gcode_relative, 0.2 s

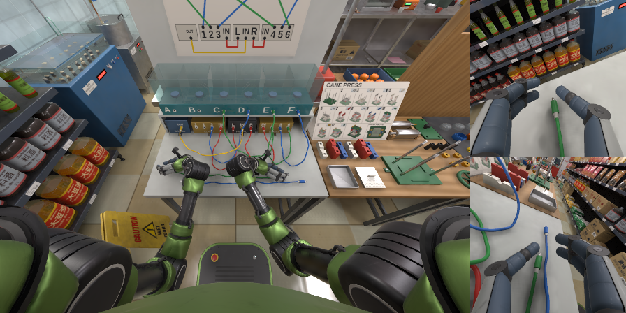R 449 -219 875, -15 -93 -34, -86 -4 50, 25, tips 0 -21 145, 12 20 147, -12 20 147. L 492 335 874, 11 93 -35, 89 -24 -38, 25, tips 0 22 145, 12 -20 146, -12 -20 147. Base. Head 0 55. Camera 105 0 1503, 57 0 -82, 0 -100 0

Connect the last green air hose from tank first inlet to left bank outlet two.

T1 G91 G1 X1.1 Y3.4 Z-12.2 A0.0 B0.0 C0.0 S19.9
T1 M100 (thumb) 0.0 -0.4 -1.0
T1 M100 (index) 0.0 1.3 -1.0
T1 M100 (middle) 0.0 1.3 -1.0
T2 G91 G1 X-0.9 Y-4.5 Z-12.9 A0.5 B-0.4 C0.0 S7.4
T2 M100 (thumb) 0.0 -9.9 -5.0
T2 M100 (index) 0.0 5.7 -3.0
T2 M100 (middle) 0.0 6.7 -4.0
